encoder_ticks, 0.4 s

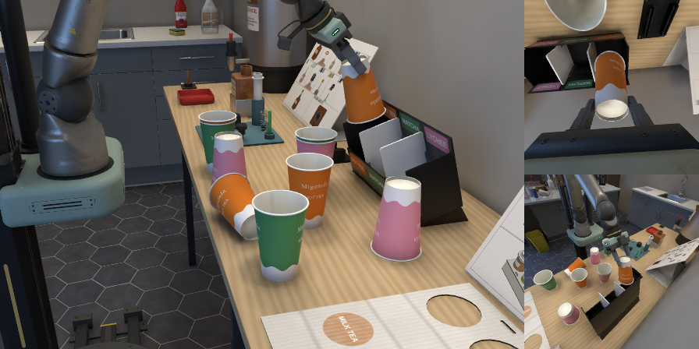R joints 35 18 27 100 -2 23 -10, 657 -103 277, 65 0 -76, 0 100 0, 56. Torso joints 521. Camera 180 -1163 502, 23 89 -39, 97 -25 0
2444,2255,2361,3189,2027,2313,1935,56,521

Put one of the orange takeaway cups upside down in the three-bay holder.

2393,2316,2316,3198,1987,2236,1964,55,521
